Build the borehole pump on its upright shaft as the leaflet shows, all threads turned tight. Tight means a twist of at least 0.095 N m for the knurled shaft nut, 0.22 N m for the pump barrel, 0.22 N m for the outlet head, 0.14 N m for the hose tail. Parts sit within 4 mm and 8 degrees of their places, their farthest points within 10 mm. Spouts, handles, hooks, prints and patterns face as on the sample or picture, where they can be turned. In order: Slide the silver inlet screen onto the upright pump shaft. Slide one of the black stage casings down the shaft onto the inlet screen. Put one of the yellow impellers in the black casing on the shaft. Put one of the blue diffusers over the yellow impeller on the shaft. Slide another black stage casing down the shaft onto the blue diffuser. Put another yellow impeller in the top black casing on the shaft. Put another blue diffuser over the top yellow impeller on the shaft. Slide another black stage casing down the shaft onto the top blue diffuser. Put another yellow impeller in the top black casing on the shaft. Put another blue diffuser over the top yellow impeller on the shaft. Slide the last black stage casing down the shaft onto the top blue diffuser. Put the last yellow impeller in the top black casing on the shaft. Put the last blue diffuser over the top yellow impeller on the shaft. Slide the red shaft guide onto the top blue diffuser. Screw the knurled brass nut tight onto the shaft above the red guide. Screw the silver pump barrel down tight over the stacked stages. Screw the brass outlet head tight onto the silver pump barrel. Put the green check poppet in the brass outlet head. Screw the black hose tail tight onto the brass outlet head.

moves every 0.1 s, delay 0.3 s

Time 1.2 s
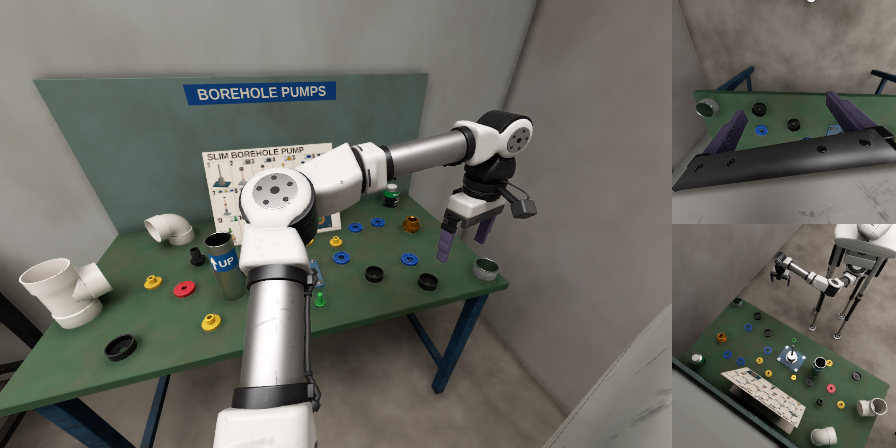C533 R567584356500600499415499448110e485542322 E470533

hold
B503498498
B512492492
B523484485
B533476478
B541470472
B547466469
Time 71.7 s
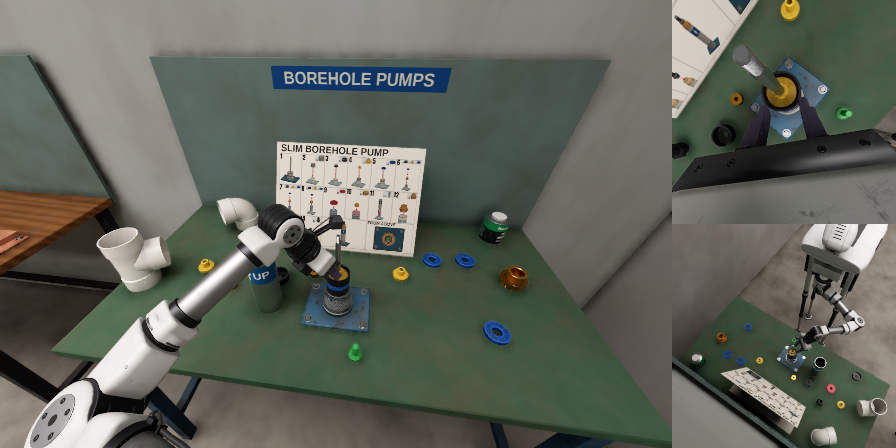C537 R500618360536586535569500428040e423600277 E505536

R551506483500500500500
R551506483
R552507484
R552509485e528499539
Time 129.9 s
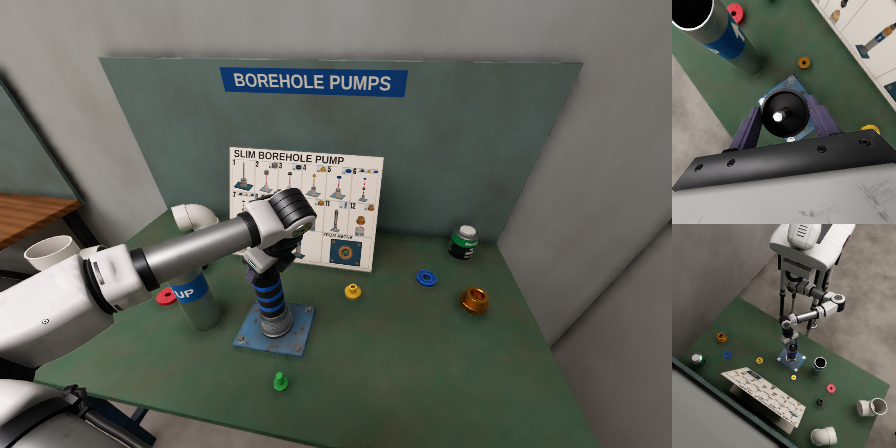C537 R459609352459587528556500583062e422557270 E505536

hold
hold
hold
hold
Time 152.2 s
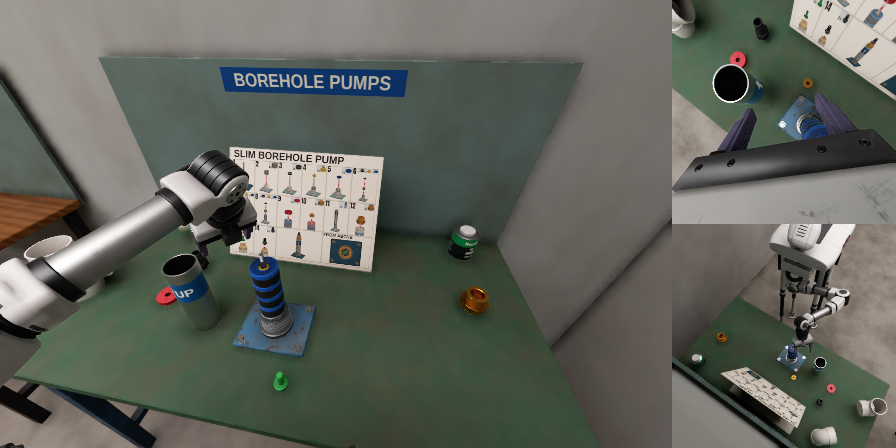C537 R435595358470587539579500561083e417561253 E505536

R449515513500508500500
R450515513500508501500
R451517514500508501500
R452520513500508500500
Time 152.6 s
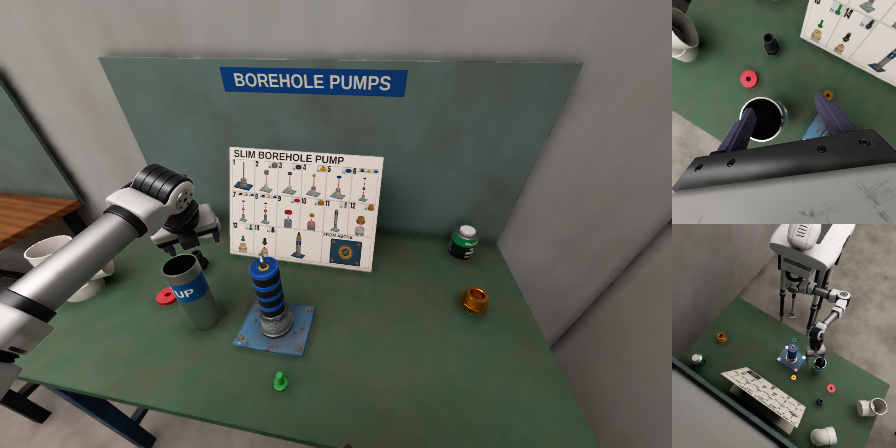C537 R413601364475587543586500551083e416569252 E505536

R456526512501508500500
R461533512501508500500
R467540510500508501500
R474545509500508501500
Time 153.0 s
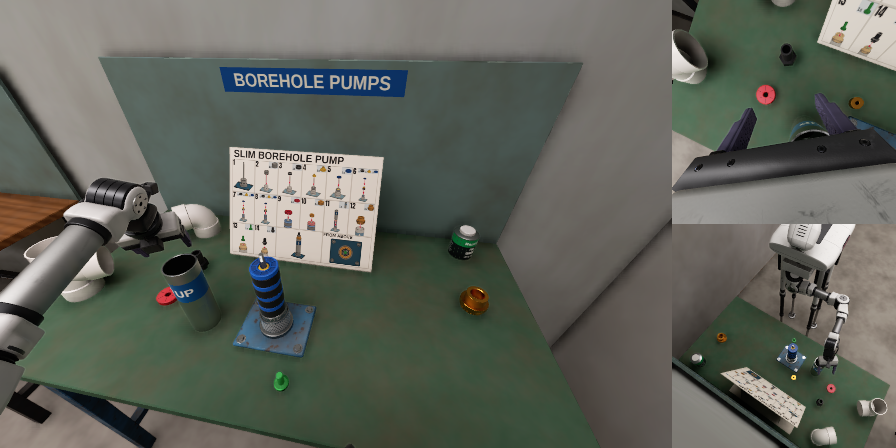C537 R389611370481587546592500539083e416576255 E505536

R479549507500508500500
R484552505500507500500
R489551503500506500500
R494548503501505501500
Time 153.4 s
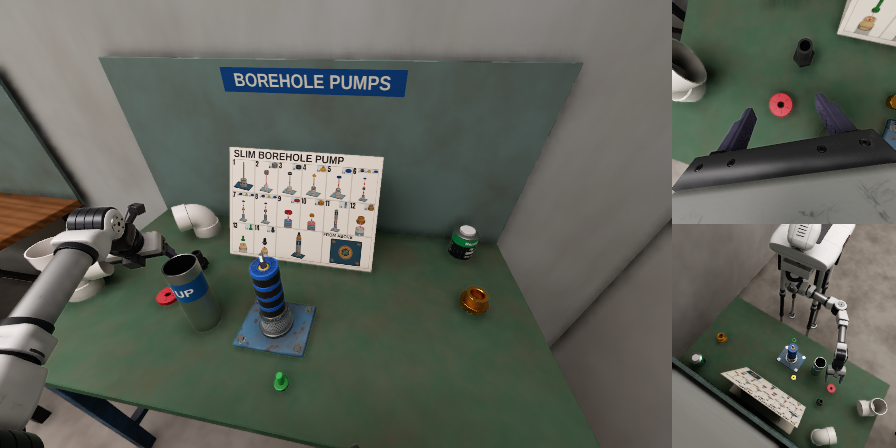C537 R378628373486587547596500529083e416587261 E505536

R497538501501503501500
R499525500
R499513500500501500500
R500506500
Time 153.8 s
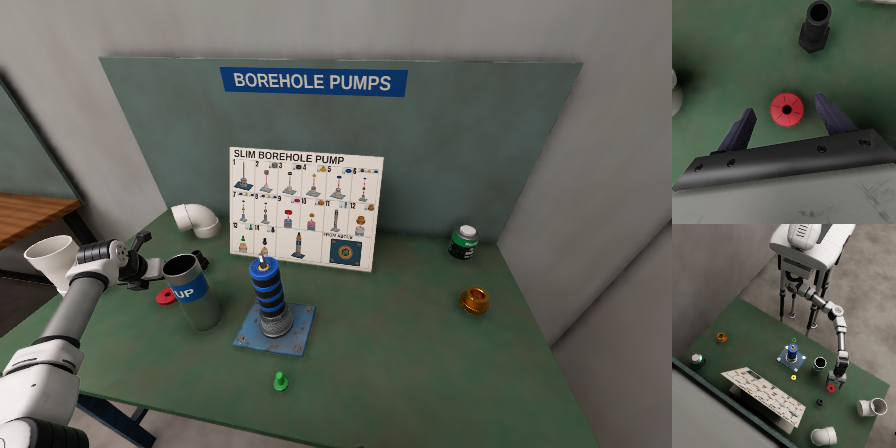C537 R374649374490587549598500520083e418598264 E505536

hold
hold
hold
hold
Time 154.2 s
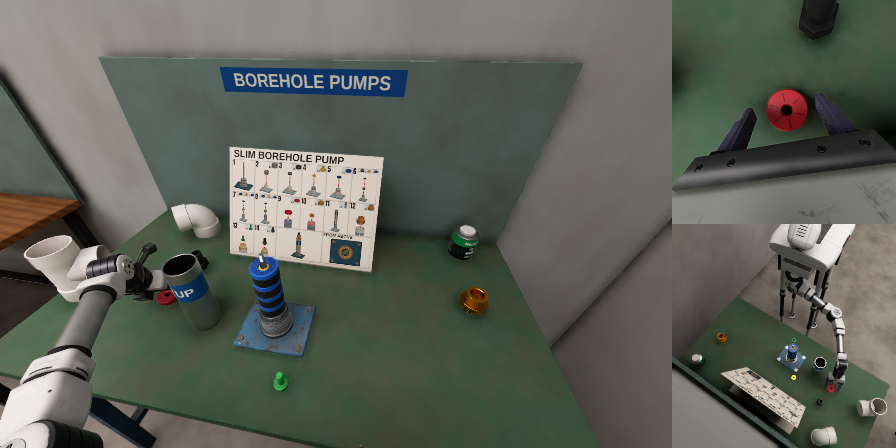C537 R373654374490587549598500519083e419599264 E505536

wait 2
R500505501
R500510501
R500513501
R500512500
R500507500
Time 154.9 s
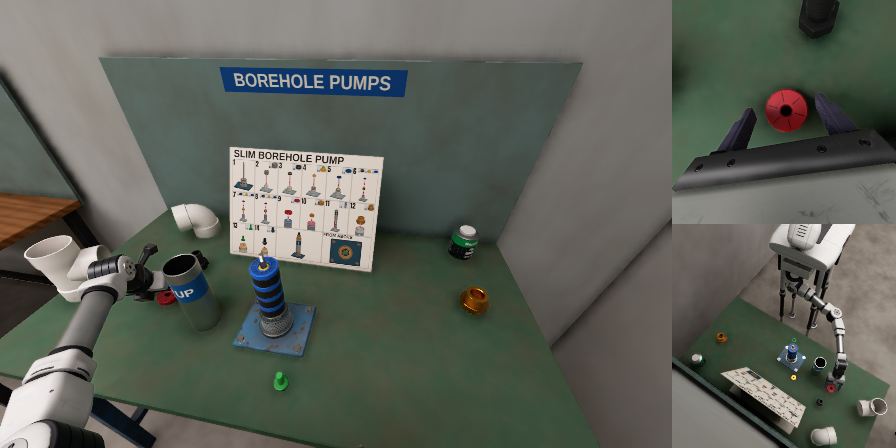C537 R373656374490587549598500519083e419600265 E505536

hold
hold
R500500500500500500470
hold
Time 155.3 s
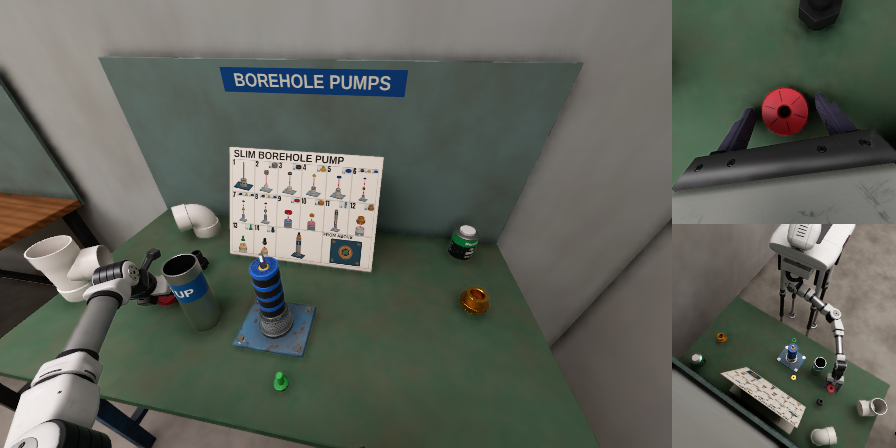C537 R373660374490587549598500519083e420602265 E505536

hold
hold
hold
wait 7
R500499500
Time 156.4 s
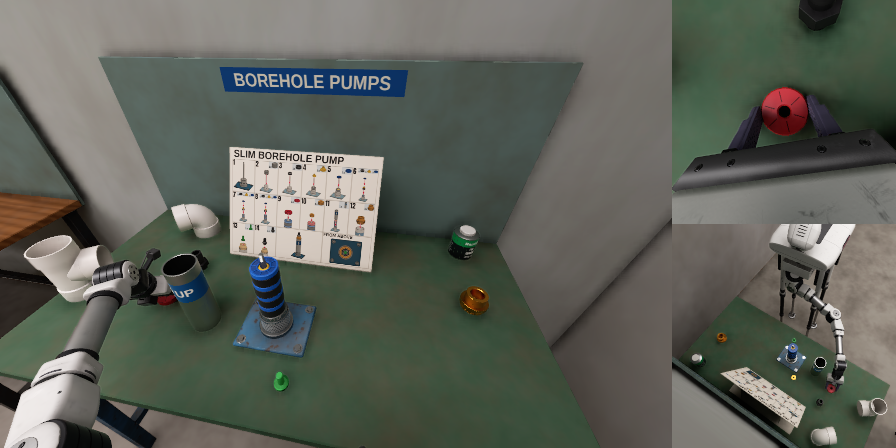C537 R373660374490587549598500519062e420602265 E505536

R500494500500499500500
R500487500500498500500
R500475500500496500500
R499463500500494500500
R499454500500493500500
R499449499500493500500
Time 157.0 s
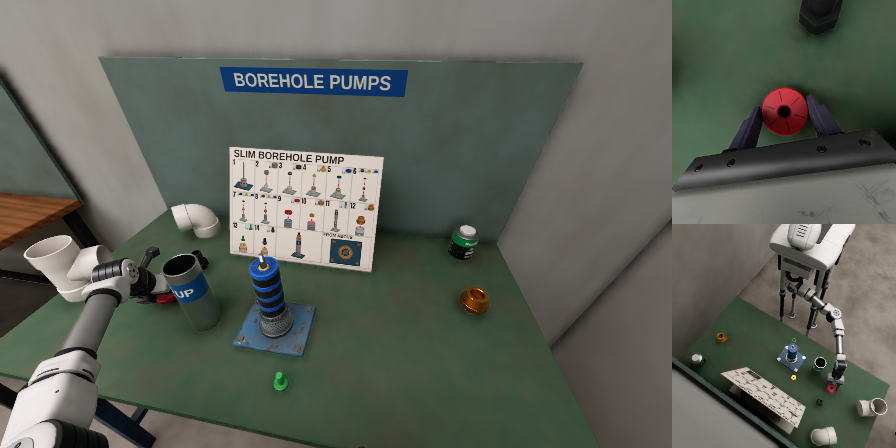C537 R373654374489586549598500522062e419599264 E505536

R500448499500492500500e497476499
R501448499500492499500
R508449498500492499500
R516451496500492500500
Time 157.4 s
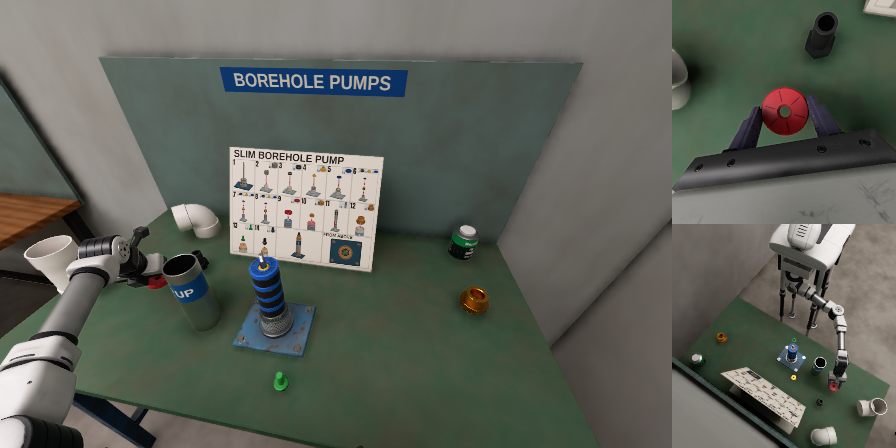C537 R373633374483586547594501533062e417588263 E505536

R524456493500492500500
R532462491500492500500
R539470489499492500500
R545477488499492500500
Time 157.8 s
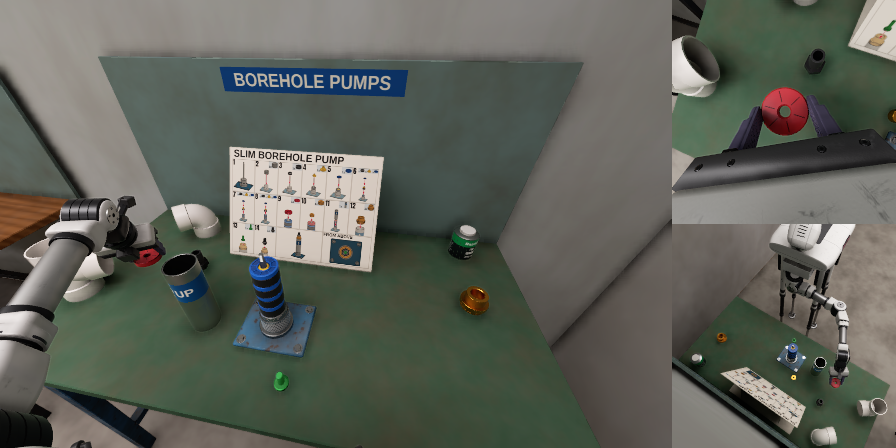C537 R378614373478586545590500543062e416577260 E505536

R547483488500492499500
R548486487500493499500
R549486487500493499500
R549486487500492500500
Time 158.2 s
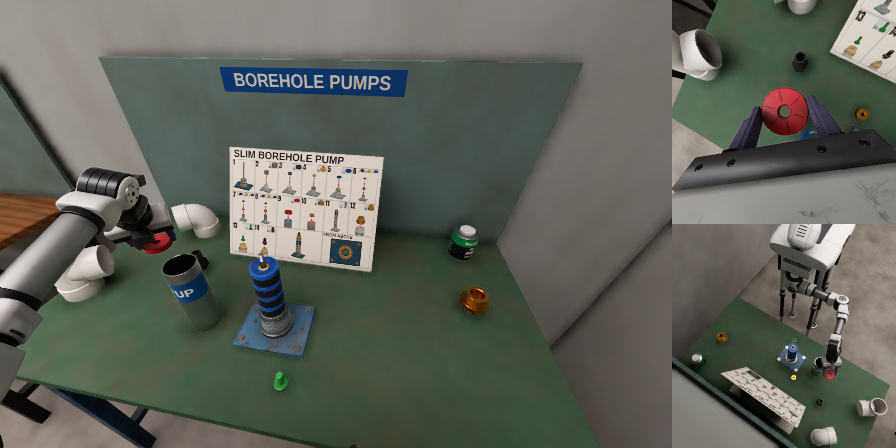C537 R398600368472586542583500555062e416568255 E505536

R549486487500492500500
R550487487499492499500
R550487487499492499500
R550487487500493500500
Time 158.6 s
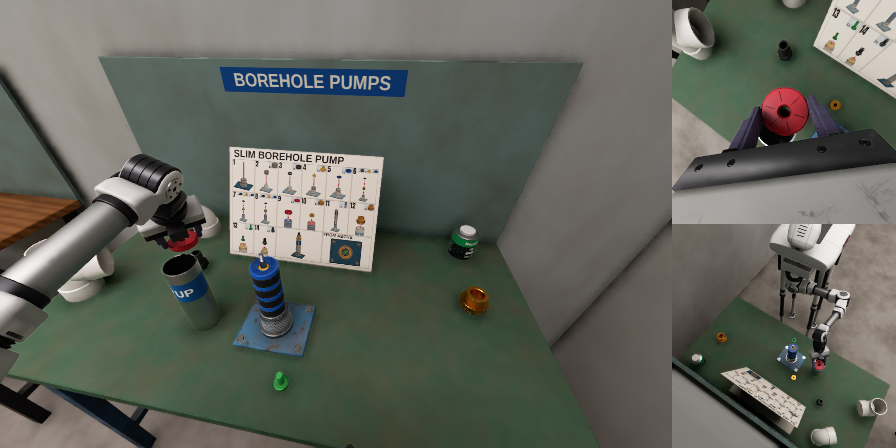C537 R416595363468586539577500563062e417561253 E505536

R550490486500493500500
R550493487500493499500
R546499488499494499500e507490519
R541503489499496499500
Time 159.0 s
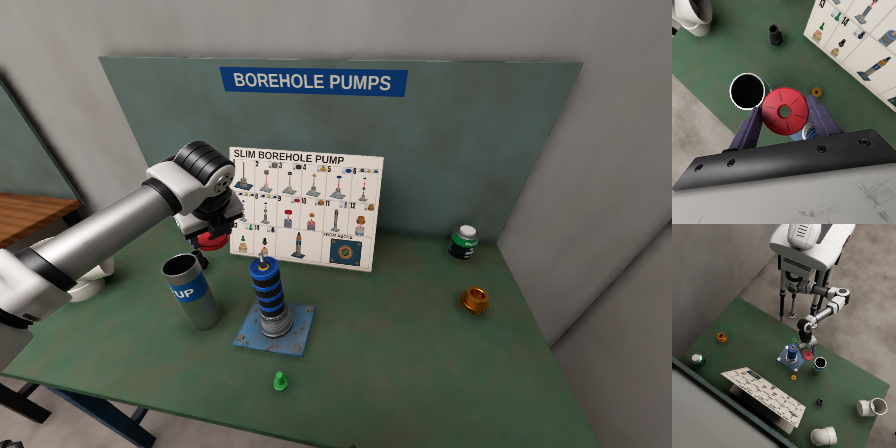C537 R438589357463586535569500572062e420553258 E505536

R530504492
R518503495500499500500
R508502498500499500500
hold
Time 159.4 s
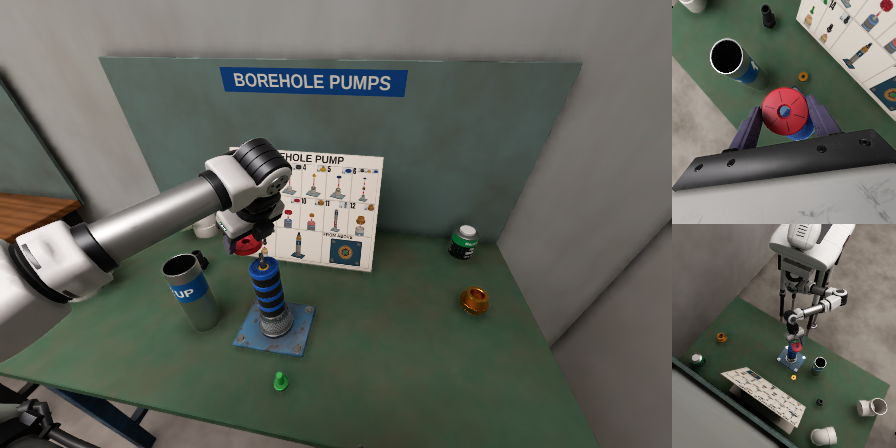C537 R458589352461587532564500577062e423549265 E505536

hold
hold
R500504499
R500508499
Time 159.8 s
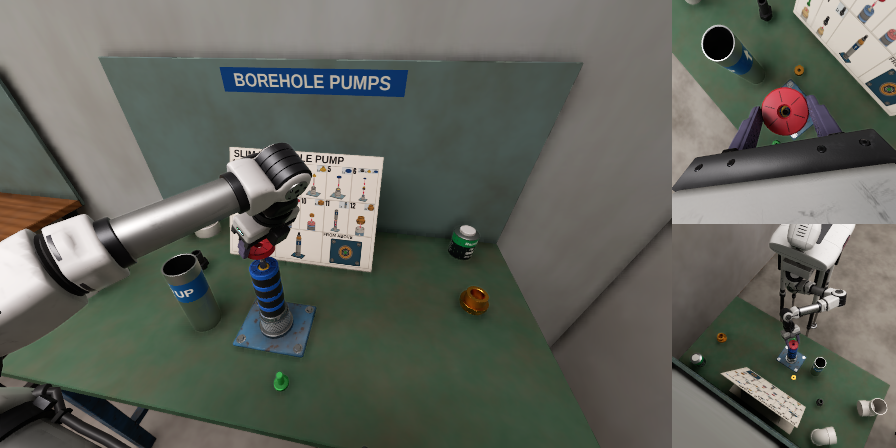C537 R460589352461587531563500578062e424548266 E505536

R500511499
R500512499
R500513500
R500513500
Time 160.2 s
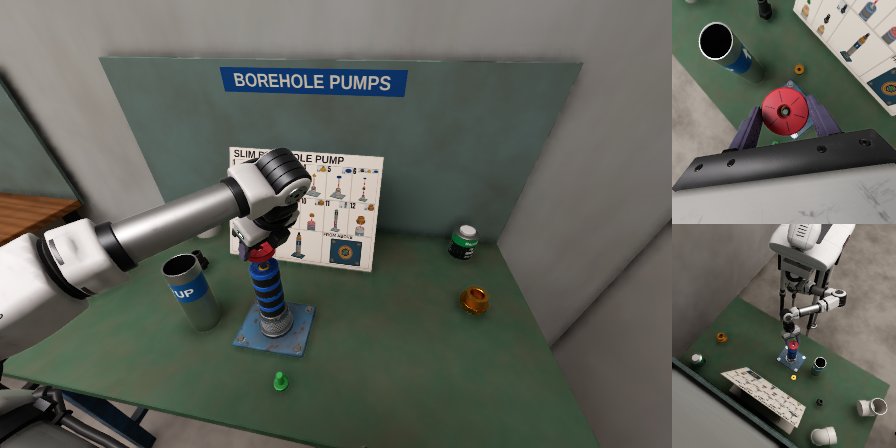C537 R460592351461587531563500578062e423550266 E505536

R501513500
R500512500
R500510500
R500508500
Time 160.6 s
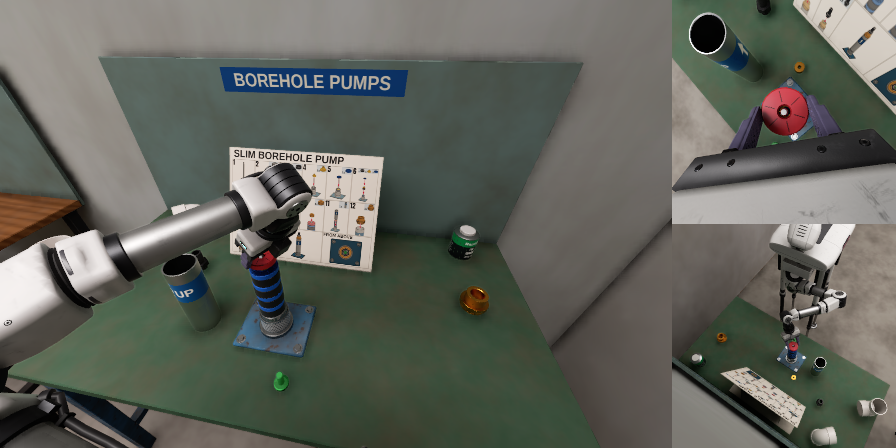C537 R460599351461587531563500578062e422552266 E505536

R500505500
hold
hold
R500502500500500500519
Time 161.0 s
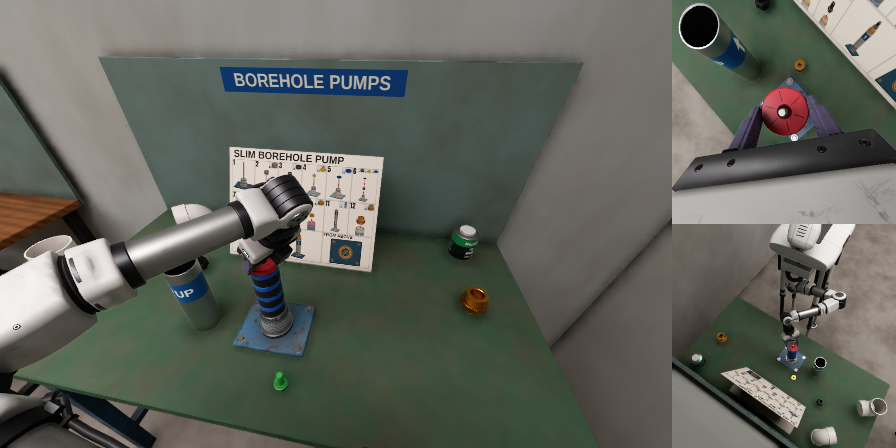C537 R460601351461586531563500578062e422553267 E505536

hold
hold
hold
hold
hold
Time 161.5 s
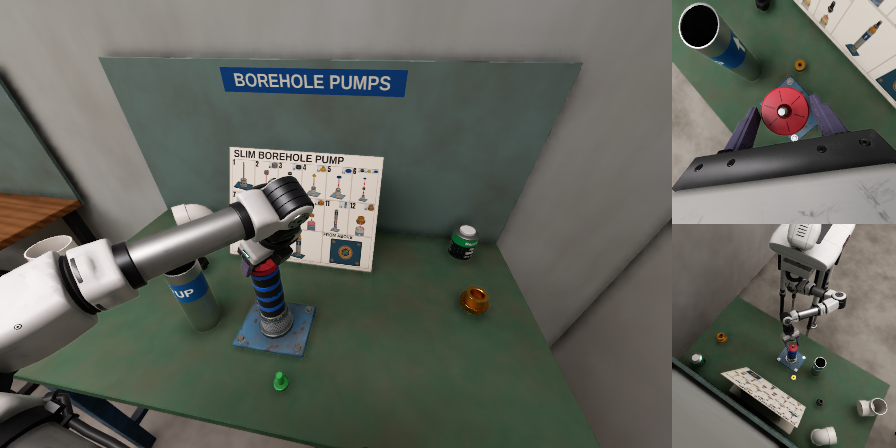C537 R460602351461586531563500578081e422553267 E505536

R500496500
R500491500
R500482501
R500473501499500499500
R498475505499501498472
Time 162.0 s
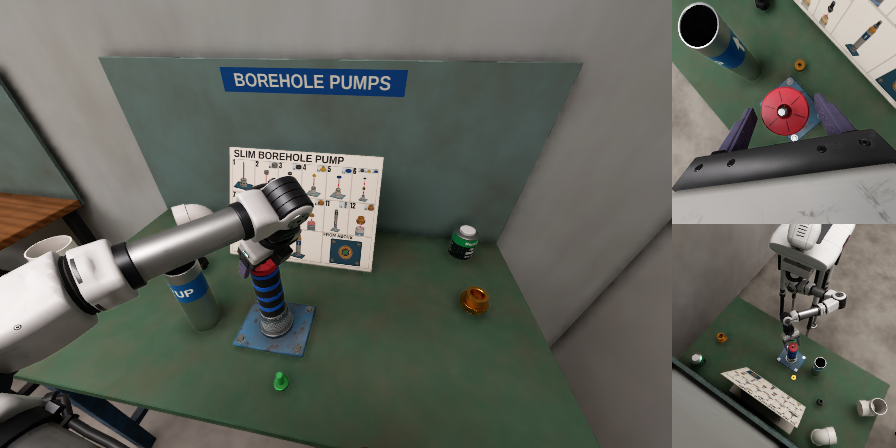C537 R460600351461586532563500578081e422553266 E505536

R494487511498501497500
R489503519496502496500
R486518526494503494500
R483528531493503492500
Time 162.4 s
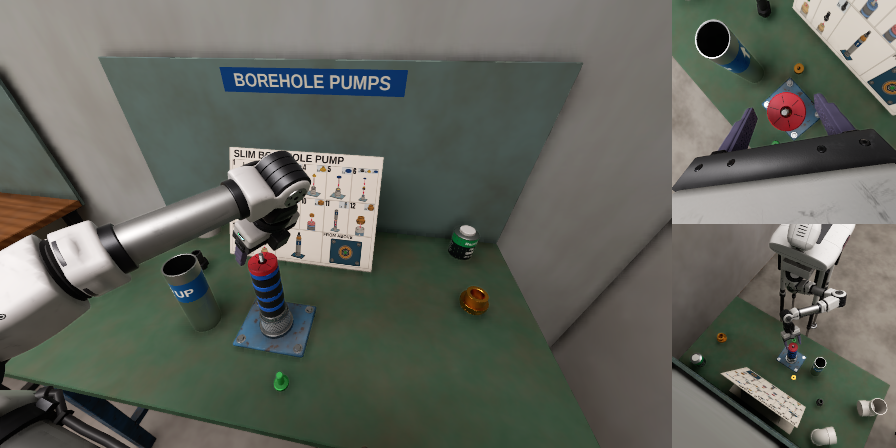C537 R459591353463588531564500577081e423550267 E505536

R482531533493503492500
R482532533493504492500
R482534532493504492500
R484538529493504493500
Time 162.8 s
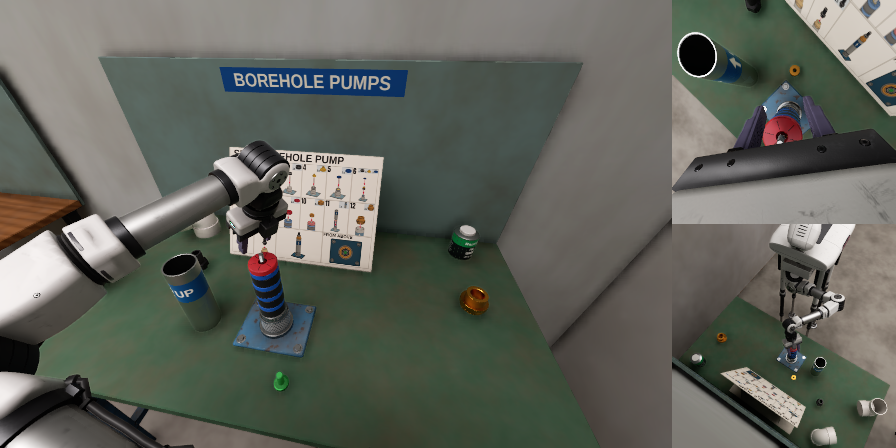C537 R452601366475594522567500574053e423557275 E505536

R487542524493504493500
R489545519493503494500
R492548514494503494500
R495550509495503495500
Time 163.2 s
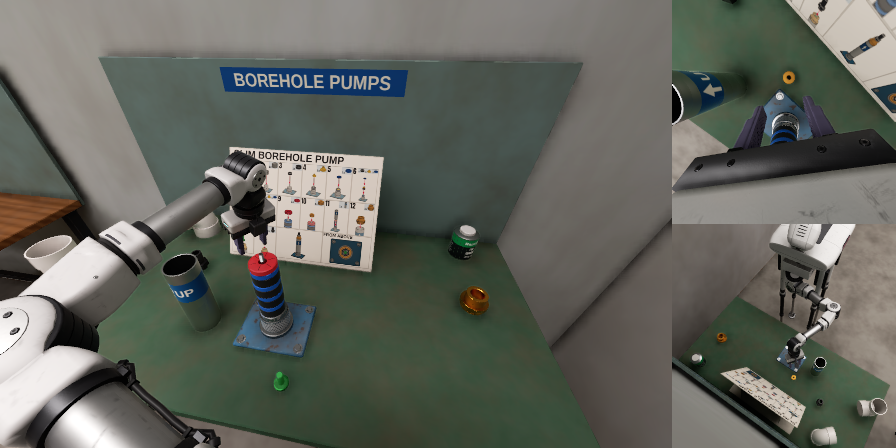C537 R445615377486598514571500571053e425568285 E505536

R498551504496502496500
R500548502496502497500
R501543500496502497500
R500534499497501497500e504522505
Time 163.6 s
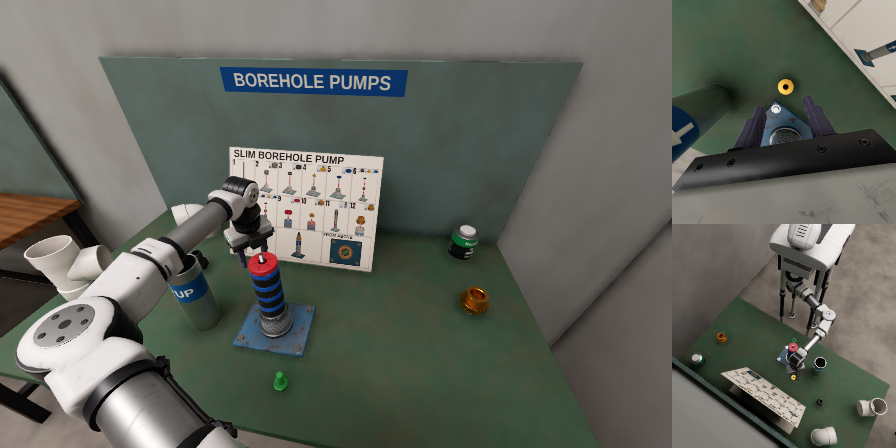C537 R442636382495600505574500567053e427579291 E505536

R500522499
R500511500
R500504500500500500500
R500501500
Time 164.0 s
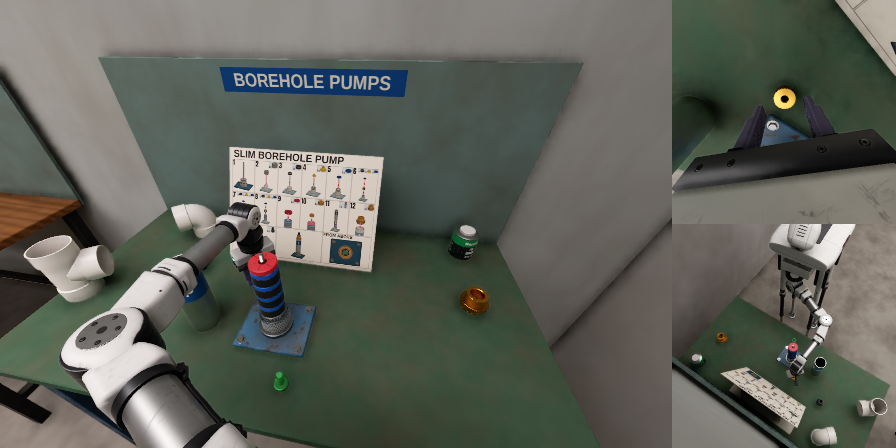C537 R442653382500600500575500566053e429588293 E505536

hold
hold
hold
hold
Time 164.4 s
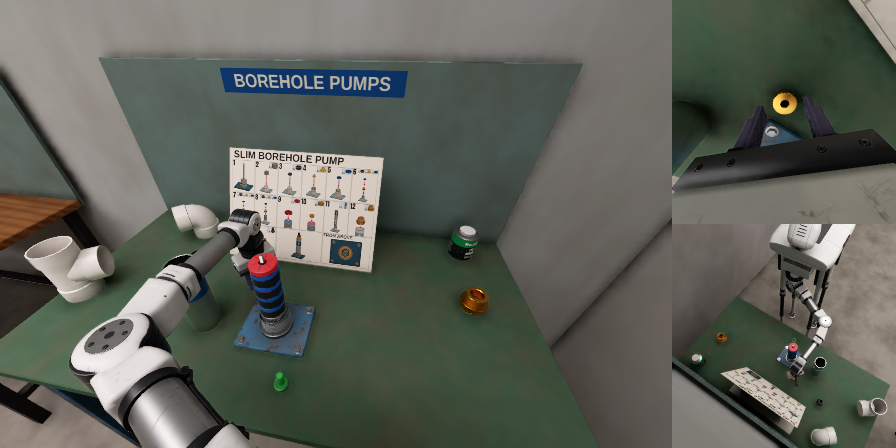C537 R442655382500600500575500566053e429589293 E505536

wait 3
R501506500
R501511500
R501514500
R500512500
R500507500
hold
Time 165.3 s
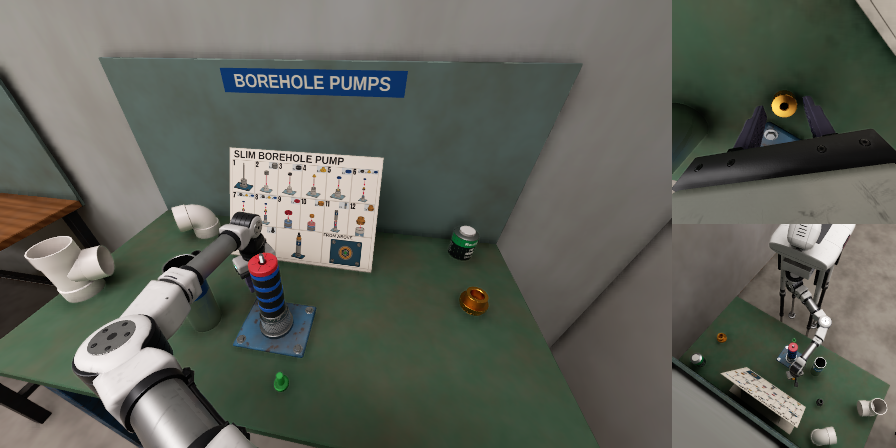C537 R443659382500600500575500566053e430591294 E505536

hold
R499500500500500500470
hold
R500500500
hold
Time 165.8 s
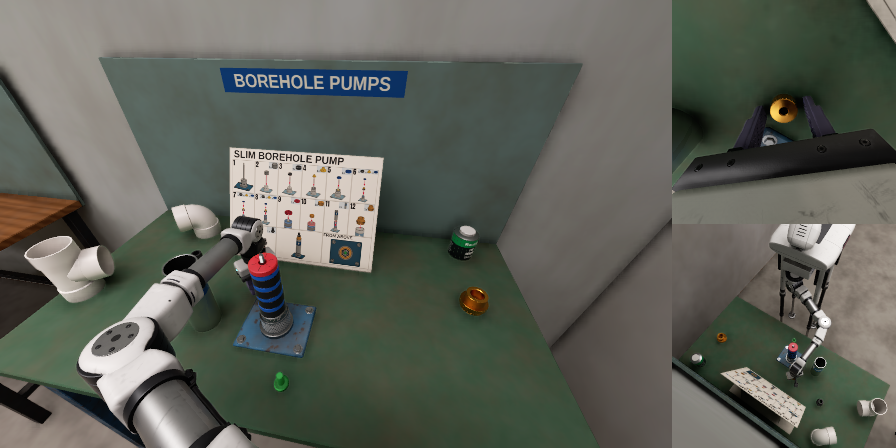C537 R443661382500600500575500566053e430592294 E505536

hold
hold
hold
hold
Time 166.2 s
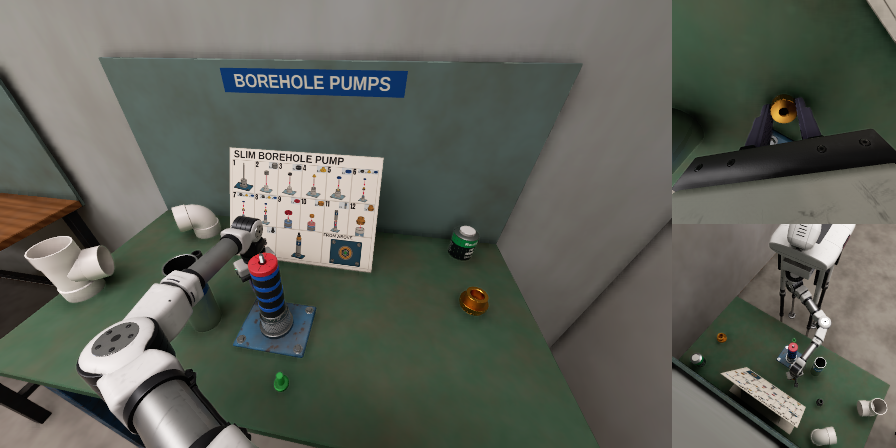C537 R443661382500600500575500566032e430592294 E505536

R500494500
R500485500
R500470500
R500458500
R501450500
R501447500
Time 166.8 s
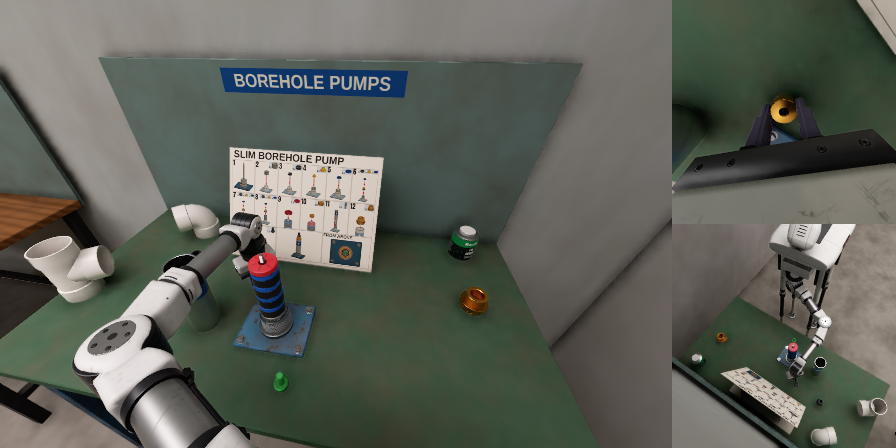C537 R443654382500600500575500566032e429588293 E505536

R501446499
R502446497500499500500
R505450491500494500500
R509455483500488500500
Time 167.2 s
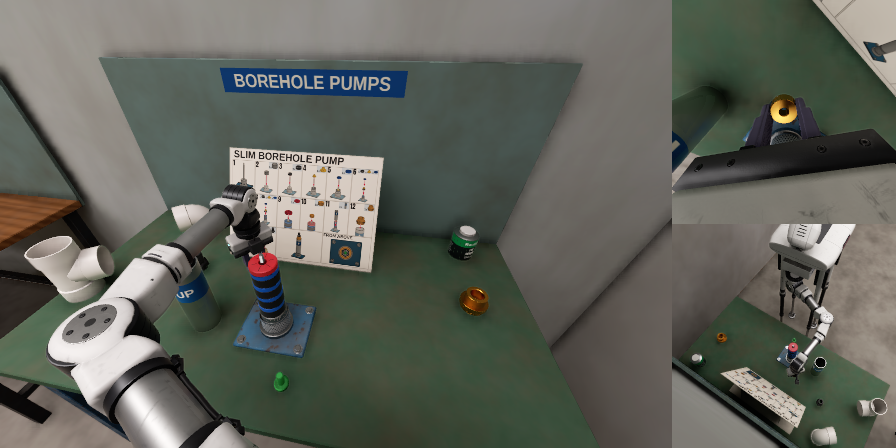C537 R443632382500600500575500566032e429577293 E505536

R512459477499484499500
R514461475499482499500
R515461474500481500500e496475481
R515462473500481500500e499467480
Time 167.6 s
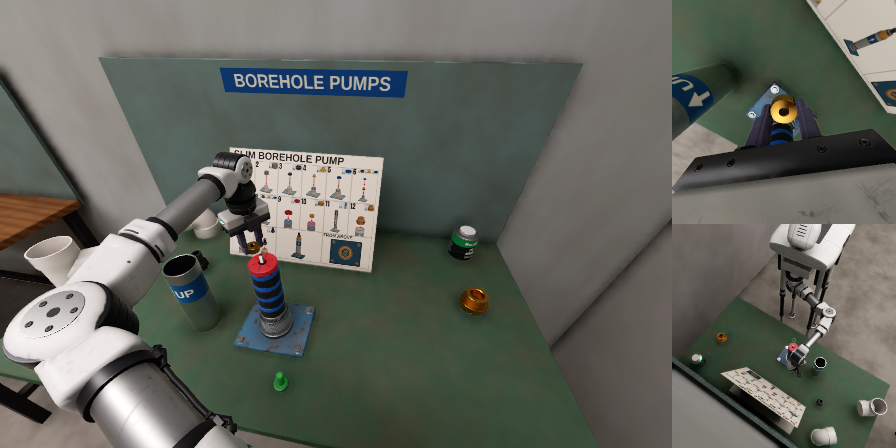C537 R446612376500600500564500577032e427566289 E505536

R515464472500481500500e500468479
R516468470499482499500e499475479
R517481469499485499500
R517493470500489500500
